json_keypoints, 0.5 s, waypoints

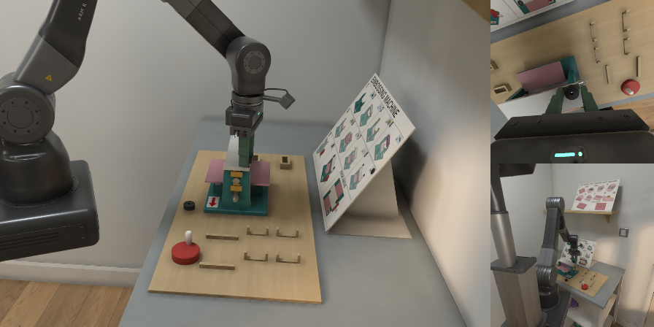R 503 -79 151, 1 0 -100, -58 -82 0, 33. Base. Camera 153 -971 600, 33 84 -44, 94 -35 3
{"arm": {"points": [501.9, -78.3, 270.8, 518.2, -56.8, 150.8, 487.5, -100.3, 150.7]}, "base": [0.0, 0.0, 0.000]}

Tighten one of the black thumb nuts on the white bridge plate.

{"arm": {"points": [502.3, -77.8, 270.8, 509.2, -69.8, 150.9, 497.4, -86.2, 150.8]}, "base": [0.6, 0.7, 0.000]}
